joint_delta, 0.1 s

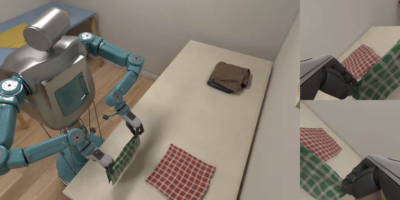R joints 78 54 -85 117 33 -68 73, 536 -221 941, 13 0 -99, 99 0 13, 0, tips 16 37 125, 22 50 126, 3 46 123. L joints 82 16 -90 100 31 -85 87, 537 5 940, 13 0 -99, -99 0 -13, 0, tips 15 -36 125, 21 -50 125, 4 -50 125. Torso joints 311. Base. Camera 927 -536 1852, -35 61 -71, 87 50 0

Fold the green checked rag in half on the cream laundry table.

R498527507492497528484500t503534483i496478489m502494496 L503463501461489506496500t504466483i498522489m501510494 B500500500
